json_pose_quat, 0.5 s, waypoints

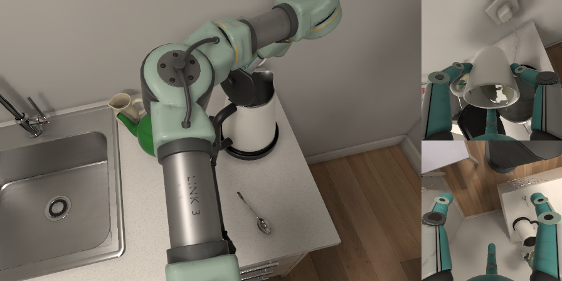R 383 17 469, 0 0 -100, 0 100 0, 142, tips 0 -82 147, 71 41 147, -71 41 147. L 617 515 277, 18 60 -78, 77 -58 -27, 72, tips 0 44 146, 39 -23 146, -36 -22 146. Camera 112 255 790, 41 33 -85, 54 -84 -7
{"right": {"position": [0.383, 0.017, 0.469], "rotation": [0.002, 0.000, -1.000, 0.001], "gripper": 0.142, "thumb": [0.000, -0.082, 0.147], "index": [0.071, 0.041, 0.147], "middle": [-0.071, 0.041, 0.147]}, "left": {"position": [0.617, 0.515, 0.277], "rotation": [0.253, -0.863, -0.380, -0.215], "gripper": 0.072, "thumb": [0.000, 0.044, 0.146], "index": [0.039, -0.023, 0.146], "middle": [-0.036, -0.022, 0.146]}}

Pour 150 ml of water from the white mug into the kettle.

{"right": {"position": [0.383, 0.016, 0.469], "rotation": [0.001, 0.000, -1.000, 0.000]}, "left": {"position": [0.615, 0.511, 0.270], "rotation": [0.312, -0.817, -0.372, -0.311], "gripper": 0.057, "thumb": [0.000, 0.019, 0.139], "index": [0.005, -0.004, 0.133], "middle": [-0.005, -0.007, 0.133]}}
